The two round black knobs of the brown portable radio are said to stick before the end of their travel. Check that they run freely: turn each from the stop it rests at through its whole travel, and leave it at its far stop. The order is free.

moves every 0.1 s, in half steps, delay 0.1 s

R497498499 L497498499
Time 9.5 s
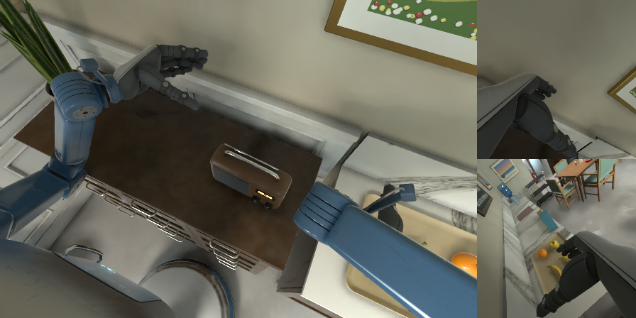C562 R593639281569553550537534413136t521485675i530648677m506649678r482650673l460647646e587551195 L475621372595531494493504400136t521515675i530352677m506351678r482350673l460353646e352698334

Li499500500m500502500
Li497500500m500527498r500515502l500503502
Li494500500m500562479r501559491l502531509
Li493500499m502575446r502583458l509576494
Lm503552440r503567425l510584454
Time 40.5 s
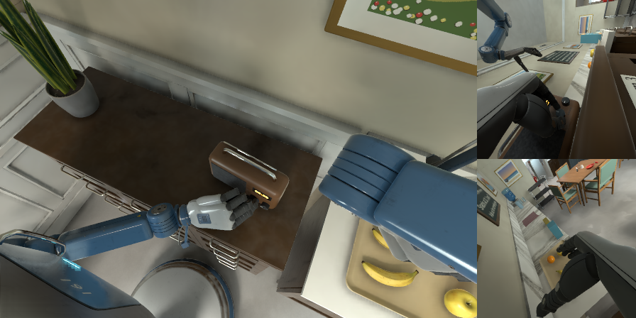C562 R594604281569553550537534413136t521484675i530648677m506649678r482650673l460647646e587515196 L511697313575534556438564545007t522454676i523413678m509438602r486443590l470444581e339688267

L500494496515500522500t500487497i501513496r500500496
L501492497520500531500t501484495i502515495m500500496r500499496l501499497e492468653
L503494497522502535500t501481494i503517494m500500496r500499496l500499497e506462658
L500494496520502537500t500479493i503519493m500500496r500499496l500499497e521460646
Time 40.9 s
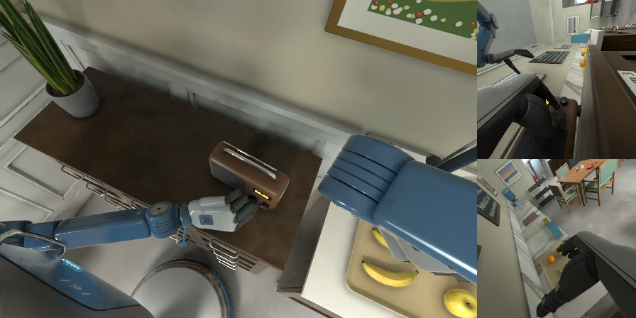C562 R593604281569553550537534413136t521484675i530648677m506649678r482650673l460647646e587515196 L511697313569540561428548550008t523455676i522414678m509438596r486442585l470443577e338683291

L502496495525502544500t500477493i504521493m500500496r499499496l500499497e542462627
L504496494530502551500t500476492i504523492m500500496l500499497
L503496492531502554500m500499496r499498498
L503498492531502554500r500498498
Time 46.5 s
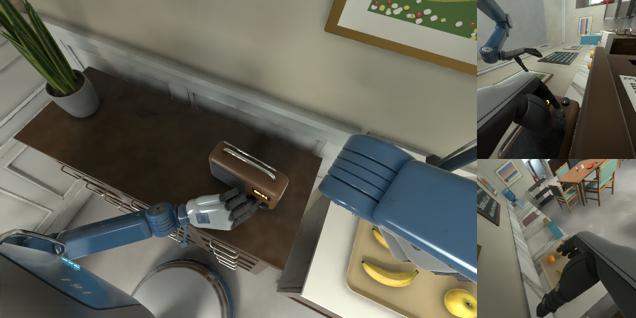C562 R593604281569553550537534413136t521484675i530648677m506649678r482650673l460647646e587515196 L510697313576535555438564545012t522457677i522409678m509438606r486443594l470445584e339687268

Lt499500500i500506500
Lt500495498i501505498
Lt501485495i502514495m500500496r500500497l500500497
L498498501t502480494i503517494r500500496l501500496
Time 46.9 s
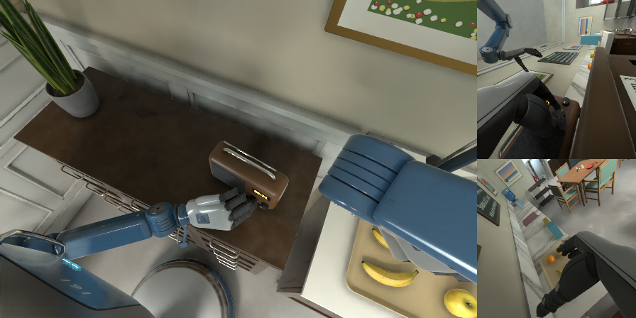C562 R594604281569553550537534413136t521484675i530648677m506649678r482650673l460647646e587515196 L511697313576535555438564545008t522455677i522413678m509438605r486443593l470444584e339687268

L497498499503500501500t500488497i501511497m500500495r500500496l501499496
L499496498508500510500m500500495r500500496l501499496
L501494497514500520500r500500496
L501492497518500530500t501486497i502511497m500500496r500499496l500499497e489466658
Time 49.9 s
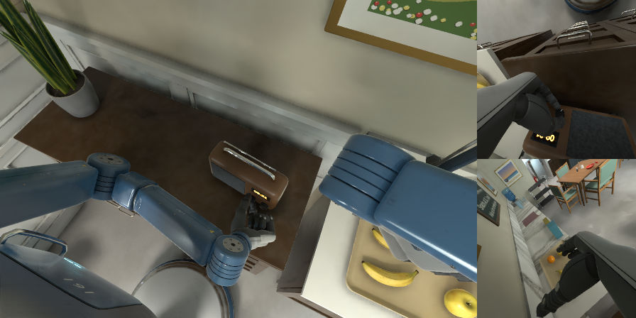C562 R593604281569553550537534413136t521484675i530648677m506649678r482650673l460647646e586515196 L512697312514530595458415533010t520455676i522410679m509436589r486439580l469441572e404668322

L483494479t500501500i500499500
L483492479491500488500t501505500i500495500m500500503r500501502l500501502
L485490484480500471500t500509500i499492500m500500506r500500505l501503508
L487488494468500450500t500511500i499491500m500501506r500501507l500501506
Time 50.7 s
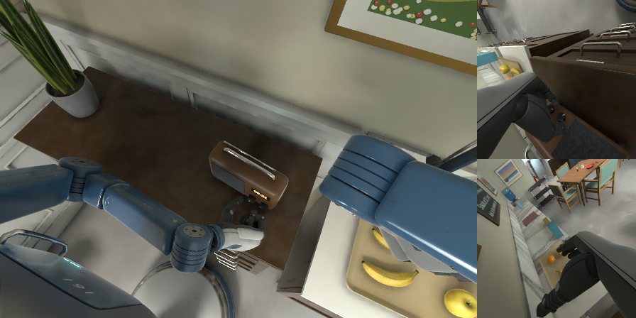C562 R593604281569553550537534413136t521484675i530648677m506649678r482650673l460647646e586515195 L508696308532547582426458553028t521468676i521398678m509437600r486443589l469443580e370673323

L491498504462504433500i500501500m500500503r500500503l501500502e355504472
L491498504463502435500r500500502l500500502e362514441
L489498504467502440500m500500502l500500502e383520422
L488500502475502450500m500501502e411522412
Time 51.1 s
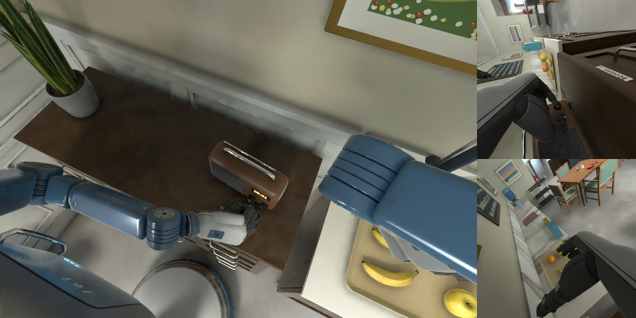C562 R594604281569553550537534413136t521484675i530648677m506649678r482650673l460647646e587515195 L508696308553550569418509557029t521468676i522398678m509437603r486443593l469443582e345675313

L490502502479502457500l501501501e435528401
L493502503481502460500l501501501e453534381
R497498499 L493504503479500461500l501501501
L493504503480500463500
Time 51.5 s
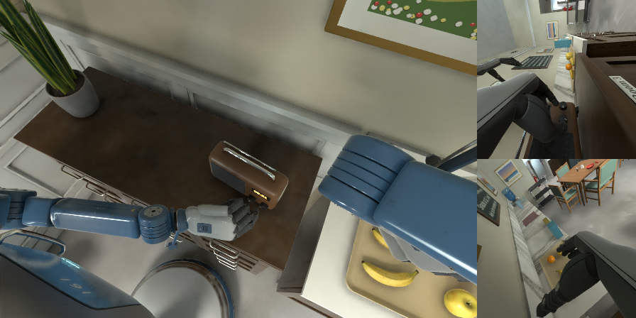C562 R593604281569553550537534413136t521484675i530648677m506649678r482650673l460647646e587516195 L508696308567544560426541553028t521468676i522399678m509438605r486443593l470444584e334681292

L492504501480500463500
L493504503484498470500
hold
hold
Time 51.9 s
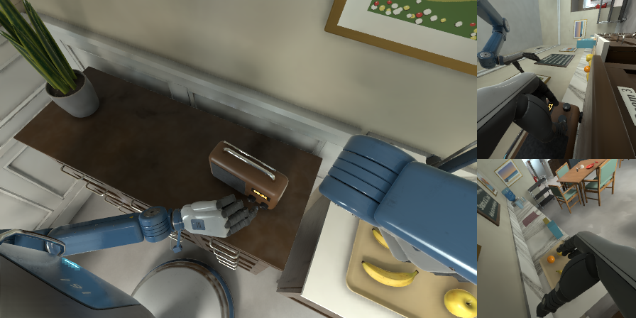C562 R593604280569553550537534413136t521484675i530648677m506649678r482650673l460647646e587515195 L507696308576535554438563546028t521468676i522399678m509438605r486443593l470445584e334686267

L498498501501498497500
hold
hold
L502502510t501499500i500502500
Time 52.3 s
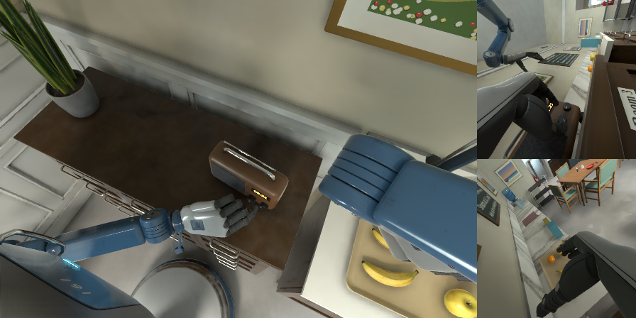C562 R593604281569553550537534413136t521484675i530648677m506649678r482650673l460647646e587515196 L507696308576534555438564546028t521468676i522399678m509438605r486443593l470445584e335686265

L507504519500502500500t501496500i500506500
L511504524t500496500
L510502522t500496500i500506499
L506500515t500497500i500506499
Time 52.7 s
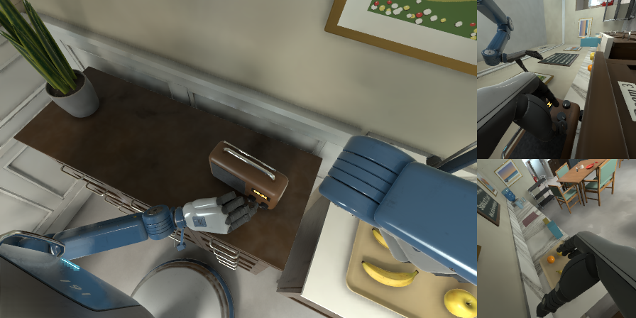C562 R594604280569553550537534413136t521484675i530648677m506649678r482650673l460647646e587515195 L509697312577534554439564546022t522465676i522404678m509438605r486443593l470445584e337687269

L501500508t500497500i500505500
L498500501t500496500
Li500504500
Lt500496500i500505500
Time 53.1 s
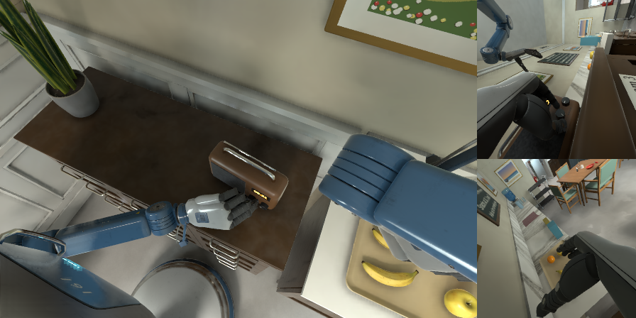C562 R593604280569553550537534413136t521484675i530648677m506649678r482650673l460647646e587515195 L510697313577534554439564546015t522461676i522409678m509438605r486443593l470445584e338687270

Lt500496500i500505500
Lt499496500i500505500
Lt500496500i499500500
Lt500497499i501505498
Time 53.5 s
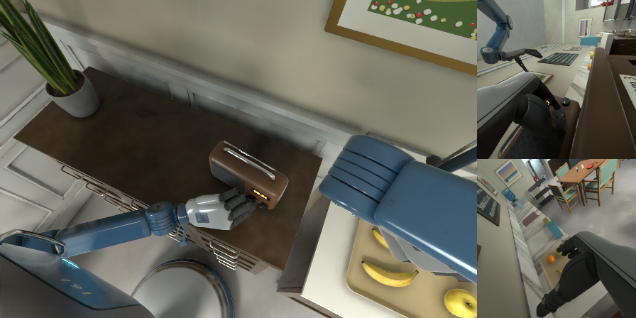C562 R594604280569553550537534413136t521484675i530648677m506649678r482650673l460647646e587515195 L510697313577534554439564546010t522456677i522412679m509438605r486443593l470445584e338687270

L498498501501500502500t501488496i503515495m500500497r500499497l500499497
L499496498507500512500t502479493i504524492m500501495r500500496l501500496
L501494497516500524500t502477492i504525491r500500496l501499496
L501494497521500533500t502477493m500500495r500500496l501499496e496468641
L501494497524500536500m500500495r500500496
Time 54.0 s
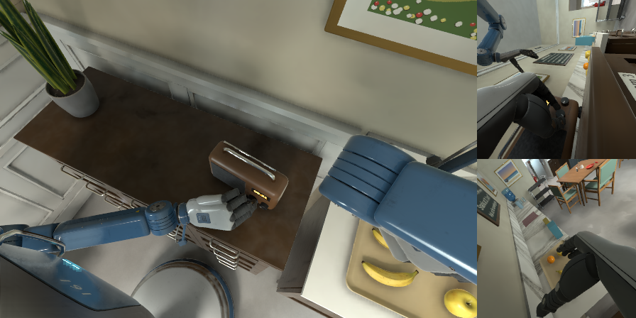C562 R593604280569553550537534413136t521484675i530648677m506649678r482650673l460647646e587515196 L511697313572538557432554550007t522455676i522415678m509439601r486443589l470444580e336683287

L500496496526502539500m500500496r500499496l500499497e526462636
L502496495528502547500m500500496r500499496l500499497e547462623
L502496495531502553500m500500496r499499496l500499497
L502498495534502556500m500500496r499499496l500499497
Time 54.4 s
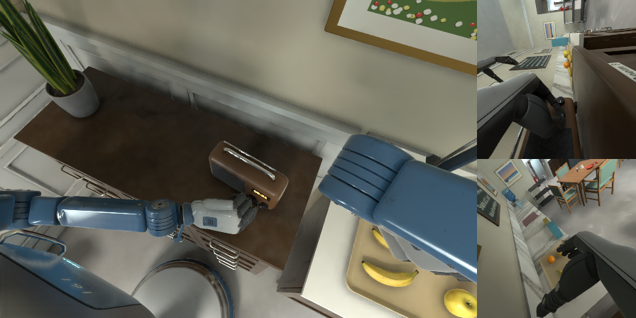C562 R594604281569553550537534413136t521484675i530648677m506649678r482650673l460647646e587515196 L511697313560546566421521557007t522455676i523415678m509438595r486442584l470442576e344677310

L502498495535502557500m500499496l500499497
L502500495535500557500r500498498l500499498
L502500495533500558500
L502500495533498558500t503479493m500499498r500498499
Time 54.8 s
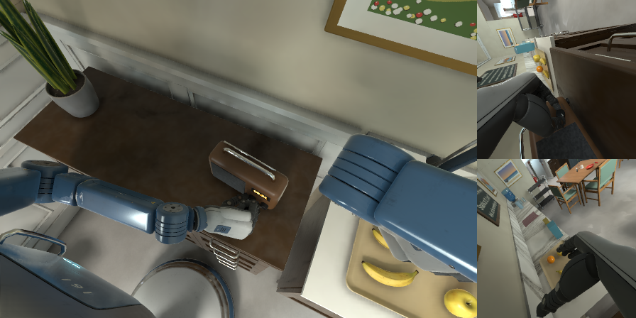C562 R594604281569553550537534413136t521484675i530648677m506649678r482650673l460647646e587515196 L511697313542547577421476557007t521454676i522414678m509437590r486441580l469441572e365672324

L502502495533498558500
L502502495534498556500
L500504496533498554500
L499504496526498546500
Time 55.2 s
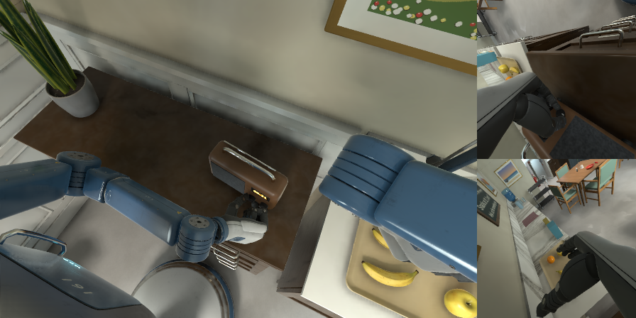C562 R594604280569553550537534413136t521484675i530648677m506649678r482650673l460647646e586515196 L512697313526539588438436546008t525455676i522414678m509436589r486440580l469441572e390669326

L499502496519498533500
L496502500510496520500t497478493r499499499
L494500500
hold
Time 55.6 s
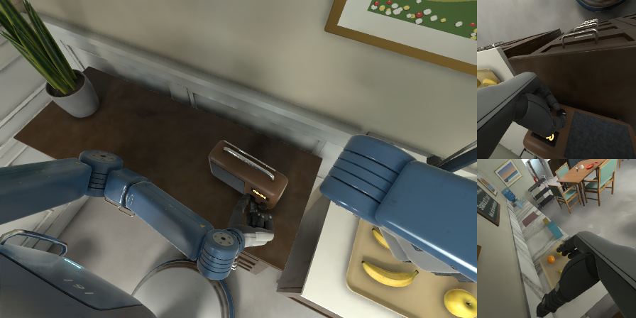C562 R594604280569553550537534413136t521484675i530648677m506649678r482650673l460647646e586515196 L512697312518533593452420537007t526454676i522415678m509436589r486439579l469440572e400668324

hold
L495502498t496481494i504522493
L494502496500500500500t498491497i502510497
L491500493t501500500i500499500
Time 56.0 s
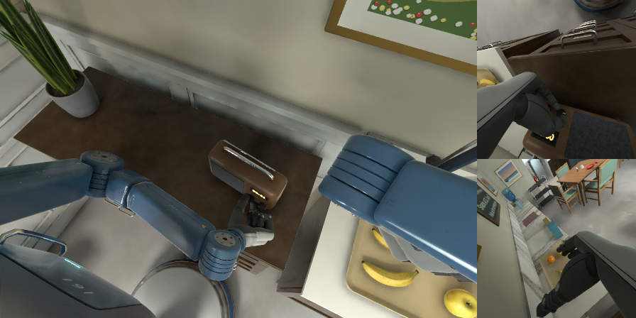C562 R593604280569553550537534413136t521484675i530648677m506649678r482650673l460647646e586515196 L512697312517533593452420537007t526454676i522415678m509436589r485439579l469440572e400668324

L489498489t500501500
L487496482
L482492475t500501500i500499500
L476486464497500497500t499504500i499496500m500502504r500502503l501502503
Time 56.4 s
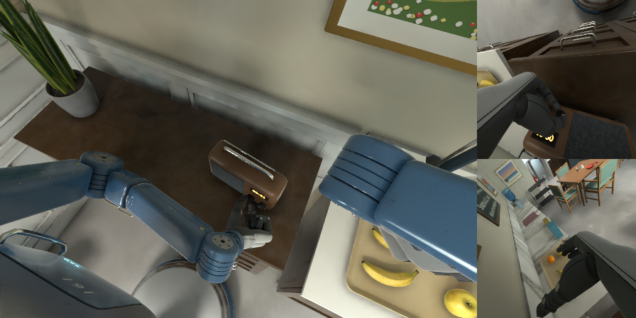C562 R593604281569553550537534413136t521484675i530648677m506649678r482650673l460647646e586515196 L510697310517533593453420537009t526455676i522413678m509436589r485439579l469440572e399669323

L470478456495500493500t497508500i499492500m500501506r500501505l500502505
L466468449493500488500t497510500i499490500m499501511r501504507l501503508
L461460448492498484500t498511500i500489500r500502508
L464452456489498483500t498510500i500490500m500500504r500501506l500500504
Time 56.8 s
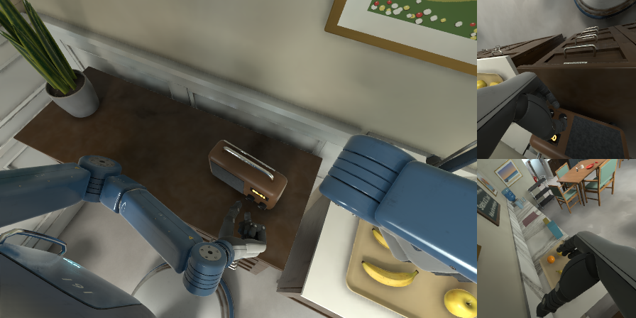C562 R594604280569553550537534413136t521484675i530648677m506649678r482650673l460647646e586515195 L504692301520536591448425541022t523464676i521403678m509438598r486443586l469444579e395672321

L471454464490498485500i500493500m500500503r500499505l500500502
L481462477492500486500m500500503r500500503l501500502
L489476487495500491500m500500505r500500503l501500502
L493488494l501500502
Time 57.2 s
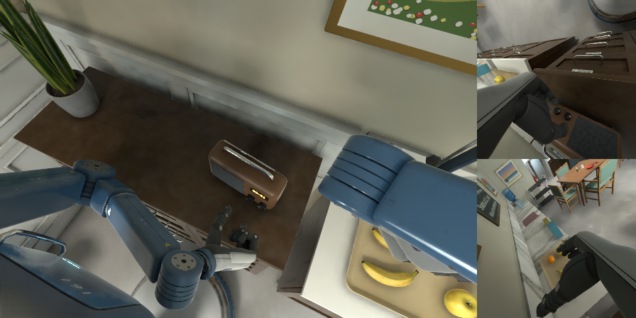C562 R593604280569553550537534413136t521484675i530648677m506649678r482650673l460647646e586515196 L499684294524540589441434546034t521472676i521395678m509438603r486443592l470444583e391673320

L497494497499498498500l500501502
hold
L497498499
hold
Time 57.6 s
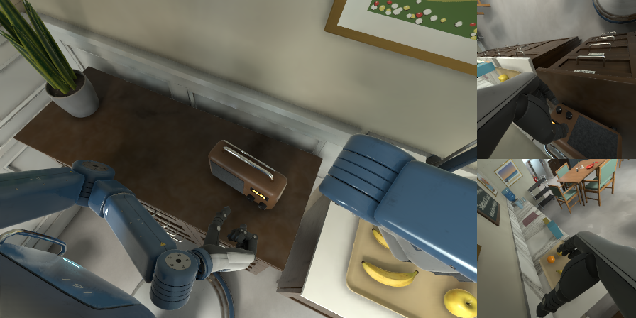C562 R594604280569553550537534413136t521484675i530648677m506649678r482650673l460647646e587515196 L499684294524540588439435546035t521473676i521395678m509438605r486443594l469445585e391673319

hold
hold
hold
hold
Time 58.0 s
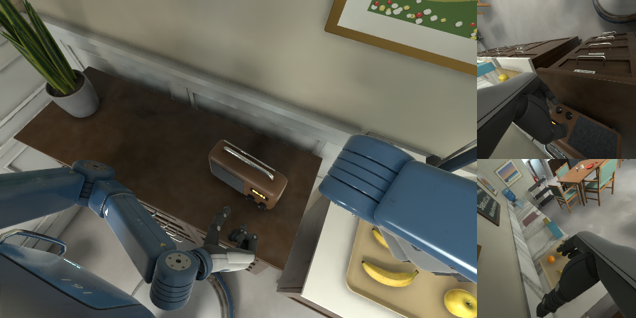C562 R593604280569553550537534413136t521484675i530648677m506649678r482650673l460647646e586515196 L499684294524540588440435546035t521473676i521395678m509438605r486443594l469445585e391673319

hold
hold
hold
hold
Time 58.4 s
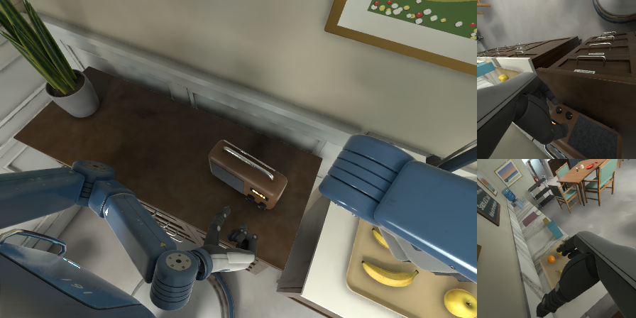C562 R594604280569553550537534413136t521484675i530648677m506649678r482650673l460647646e586515196 L499684294524540588440435546035t521473676i521395678m509438605r486443594l469445585e391673319

done
